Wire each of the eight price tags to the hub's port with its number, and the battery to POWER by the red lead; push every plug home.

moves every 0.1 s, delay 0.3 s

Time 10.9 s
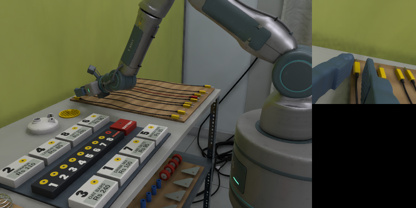C521 R423595531428534560562493578018e517495470

R498503502
hold
hold
hold
hold
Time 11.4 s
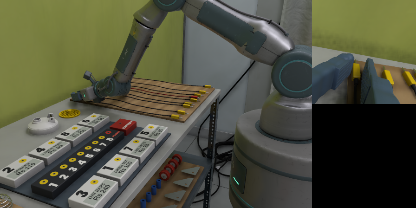C521 R420599535428534560562494578018e515499472

R501498498
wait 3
R500499500
R499500500
hold
hold
R500500500500500500482
hold
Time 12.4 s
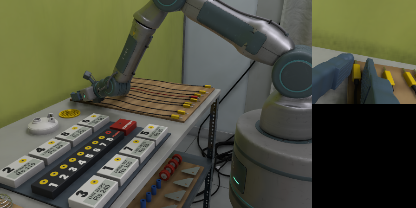C521 R419599535427533560562494578018e515500472

hold
hold
R501498499
R502487496501500500500
R504473492502501501500
R509461483504503500500
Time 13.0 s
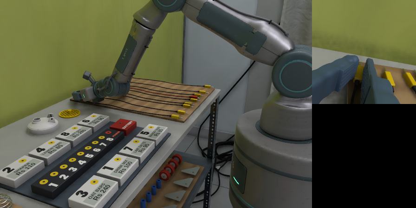C521 R419599535427533560562494578010e515500472

R513458475506505497500
R515460467507507494500
R518464462507508492500
R521473456506509489500
R523482452505509487500
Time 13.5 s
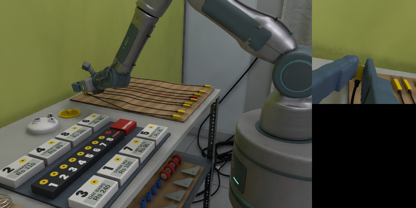C521 R423584527431531566566487574010e521486461

R524490450504508485500
R524495449502507483500
R525498448499507482500
R525500447497507481500
R525500446494506481500
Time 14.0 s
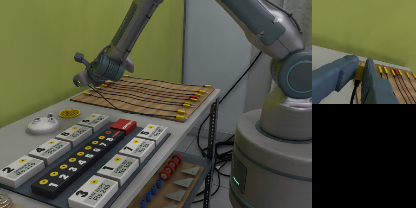C521 R434574503450537578570465562010e526475442

R525501446491505481500
R525500447488504481500
R525501446485503481500
R525501445482502481500
R525501445480501482500
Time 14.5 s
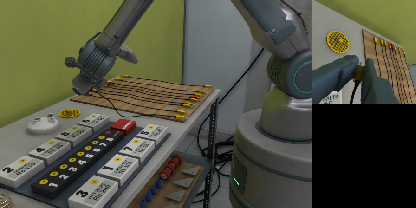C521 R447574475474557578562448559010e532470429

R524501444477499482500
R524501444474498482500
R525500444472497483500
R524500444470496485500
R524501444470494486500
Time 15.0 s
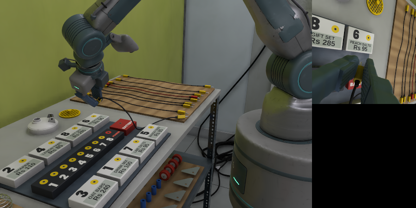C521 R460575446499585553545453576010e538466424

R523504445471493487500
R521513449475494488500
R519523457480495488500
R513529473487497489500
R507529488493499492500
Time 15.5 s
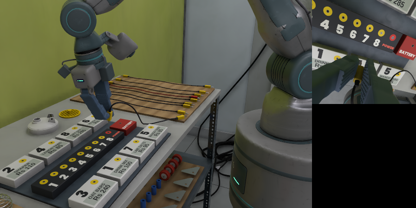C521 R472577417520598507528487595010e539465425

R503518497497500495500
hold
hold
hold
hold
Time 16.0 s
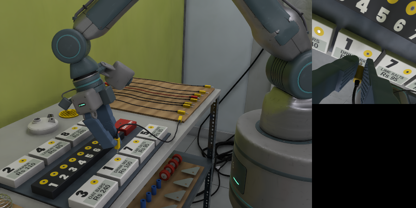C521 R476589407535594492523499597010e530472424

hold
R501500501
R501500502
hold
hold
hold
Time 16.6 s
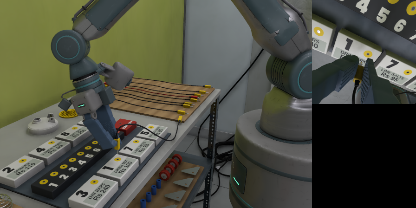C521 R476589407534594492523499597010e530472424

R500506505499500501500
R499512509497500501500
R500512508
R501509504
R502507501
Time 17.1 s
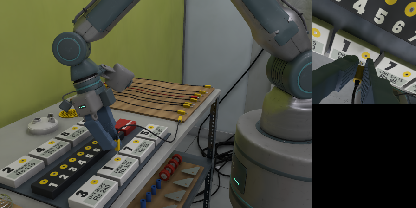C521 R476592409534594491523502597010e529473425

R501506500
hold
R501501501
hold
hold
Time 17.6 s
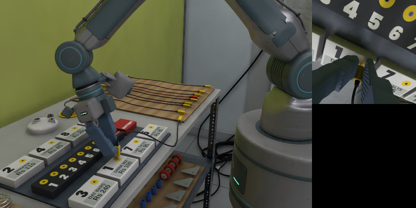C521 R476596410534594490523502597010e527475425

R501504500
R501506500501500501500
R501507501501500502500
R501507501501500504500
R500507501502500508500
R499507501503500512500
R498508501504501514500
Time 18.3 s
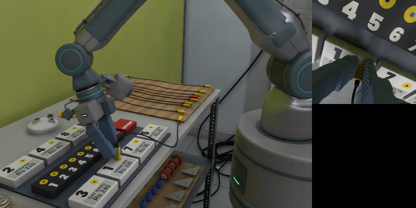C521 R476597410532594490523502597010e527475425

R498508501504501514500
R498508501504500514500
R498508501503500513500
R499508501501500506500
R499509501500500499500
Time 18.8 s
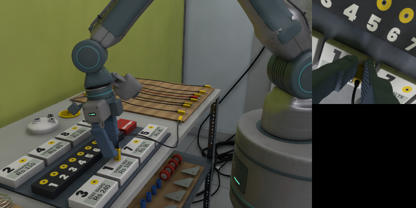C521 R475597410513599494523502597011e535468424

hold
hold
hold
R500503501500500501500
R501499500500500500510
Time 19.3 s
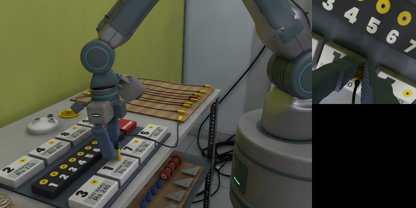C521 R475598410509599495523502597010e535468424

R501499500500500500507
hold
hold
R501496500
R499487501
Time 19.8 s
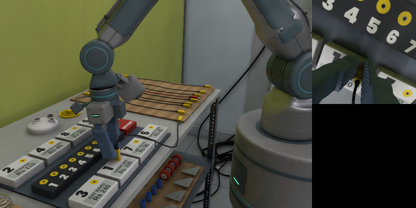C521 R475598410510599496523502597018e535468424

R496476503
R497466505502502502500
R500461507504504503500
R509464512507507505500
R517470518511511508500
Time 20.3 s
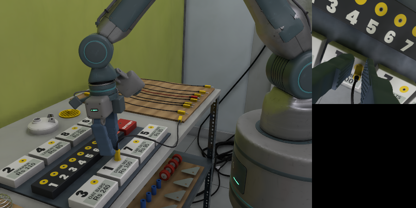C521 R473592411509600496523502597018e540464425

R523477521515515511500
R526483523517517511500
R527490523518517511500
R527495523518517511500
R527498523517517511500
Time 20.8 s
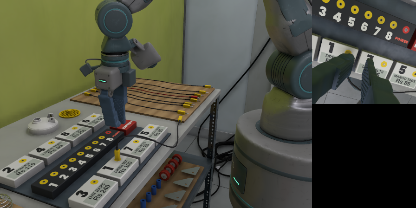C521 R481576419495599514542489590018e559454426

R528499524517517512500
R529500524518518512500
R531501524519519513500
R532502526520520513500
R534502527521521514500
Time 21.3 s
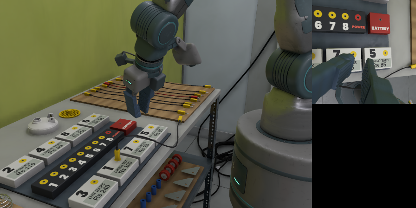C521 R496574432484584551574476562018e568451423

R535503527521521514500
R534505526520520513500
R531510525518519512500
R527516523516517511500
R518520518513513508500
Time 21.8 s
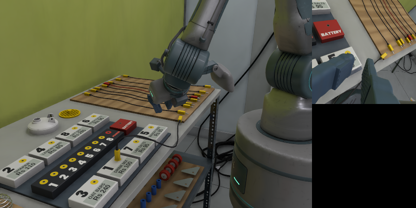C521 R512575444489559580595481527018e558456413

R509521512509509506500
R504514506505505503500
hold
hold
hold
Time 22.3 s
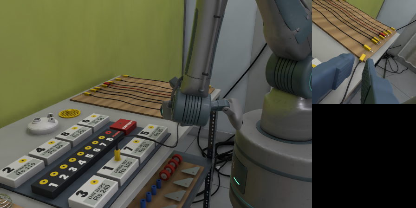C521 R521585453502537593600494500018e540470403

R502504513500501500503
R503509527
R505514538501502501500
R507516542
R507517538501501500500
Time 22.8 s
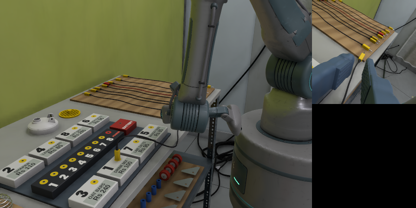C521 R521587457504536593600494498021e536472406

R506517531501501500500
R505515522
R504513516
R503510510
R502507507
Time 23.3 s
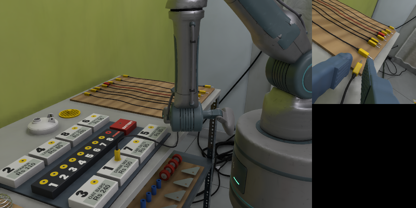C521 R524596476506534594600495496021e524480416

R502503504
hold
hold
hold
R501500500500500500479
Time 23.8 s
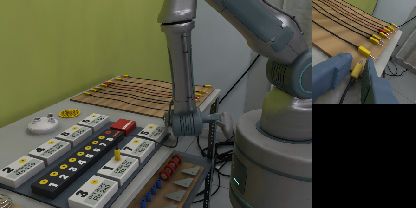C521 R525600480505534594600495496021e520483418

hold
hold
hold
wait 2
R500494499499500500500
R497483497497500500500
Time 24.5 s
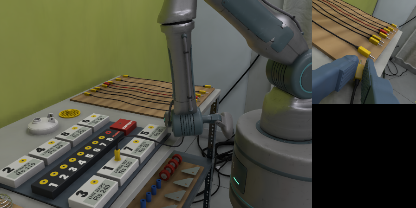C521 R525600480505534594600495496011e520484418

R492471492495498499500
R486463485492496497500
R478461477489493495500
R472464471485492493500
R468471467483491492500
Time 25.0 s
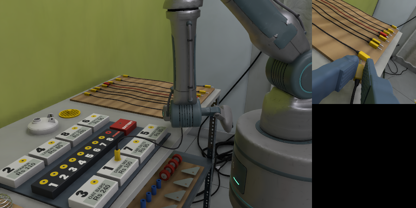C521 R522592477504539592600493498010e534470420

R464479463482490491500
R462488460481489491500
R461495458480489491500
R461498458480489492500
R461499458480490492500
